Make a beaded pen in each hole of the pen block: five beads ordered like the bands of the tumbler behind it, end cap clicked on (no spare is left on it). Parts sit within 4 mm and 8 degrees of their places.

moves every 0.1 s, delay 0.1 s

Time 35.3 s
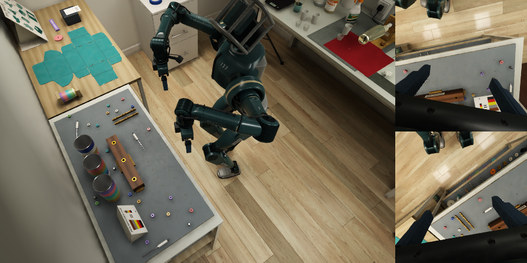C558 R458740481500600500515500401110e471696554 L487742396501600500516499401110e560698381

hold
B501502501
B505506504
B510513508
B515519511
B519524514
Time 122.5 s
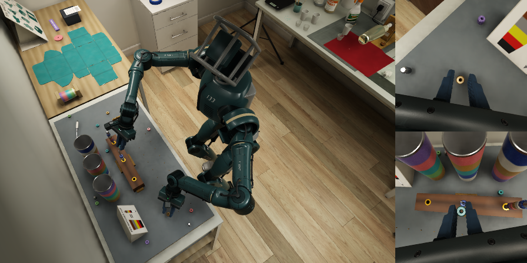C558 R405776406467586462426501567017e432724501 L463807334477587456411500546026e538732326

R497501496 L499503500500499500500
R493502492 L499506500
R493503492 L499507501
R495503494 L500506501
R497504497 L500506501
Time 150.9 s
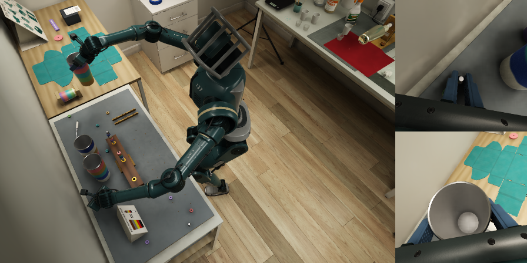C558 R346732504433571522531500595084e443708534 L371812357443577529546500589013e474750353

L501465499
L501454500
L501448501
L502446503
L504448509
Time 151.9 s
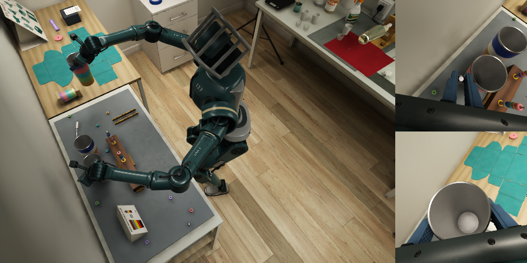C558 R346732504433571522531500595084e443708534 L376765373443577530546500589013e482729346

L516490550
L516496551500501499500
L516500551500502499500
L516504551
L516506551500502499500e490494507
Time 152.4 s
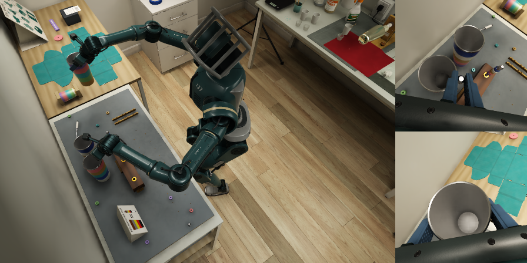C558 R346732504433571522531500595084e443708534 L385763401445578531549500587013e481727347

L516507551e487494509
L515509550e484497511
L515511551501502499500e482498513
L516512550e480498516
L516511549500502500500e478496520
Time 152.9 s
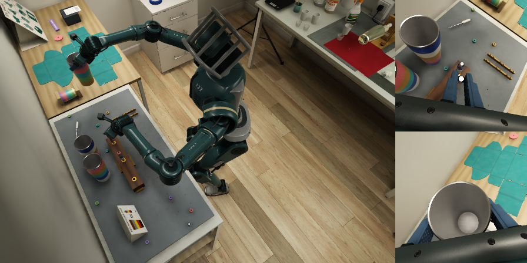C558 R346732504433571523531499595084e443708534 L394769430447578533552499586013e471725354

L516512550
L515513550500501499500
L515514549500501499500
L515513549500502500500
L515514547
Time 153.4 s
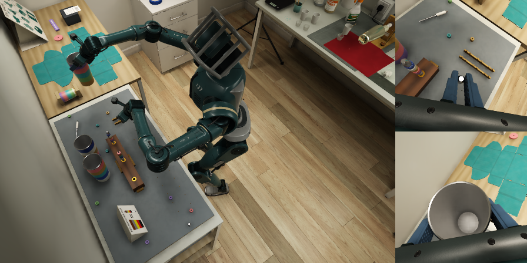C558 R346732504433571522531500595084e443708534 L403776457448579534554499584013e458725369

L514513543500501499500e479503534
L510510532e485501527
L506506520e491502518
L503503508e497501506
hold
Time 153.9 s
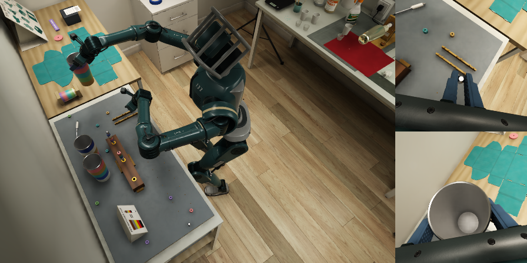C558 R346732504433571522531500595084e443708534 L407781473450579534555499584013e451727380

L500499500
hold
hold
B500499505
B500497513
B500494523
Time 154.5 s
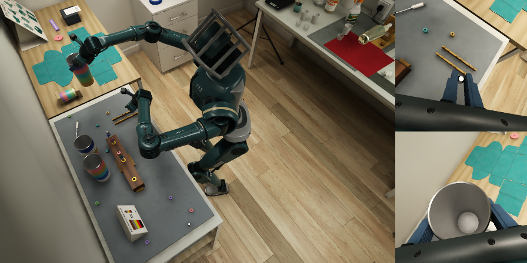C558 R345732502432571521530500596084e442708533 L407781471449579533553499585013e452727380

B500491531
B500489540
B500488548
B501486555
B501484561
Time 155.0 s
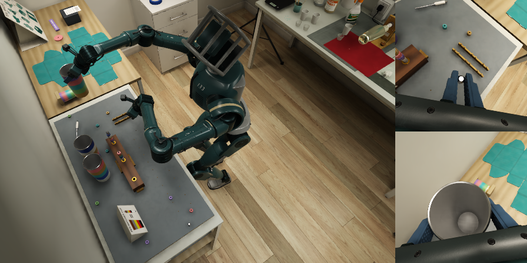C558 R342732477430571510514499599084e432708524 L408781457444579525539499592013e468727375

B501482567
B501481571
B501480575
B501480577
B501480579
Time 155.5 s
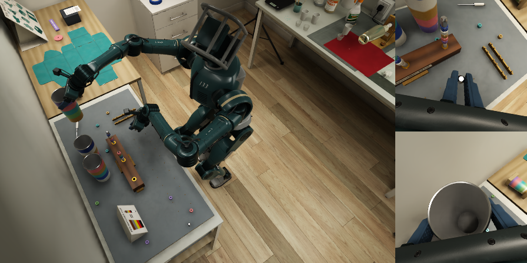C558 R346732435430571490486500599084e419708505 L415781434439579508512499599013e495727371

B501479580
B501479579
B501480578
B501481575
B501482570
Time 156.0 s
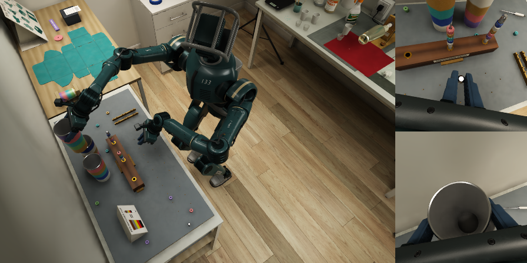C558 R361732396435571472459500591084e413708486 L428781414440579491484499599013e519727375

B501482566
B501484560
B500486553
B500488547
B500490539
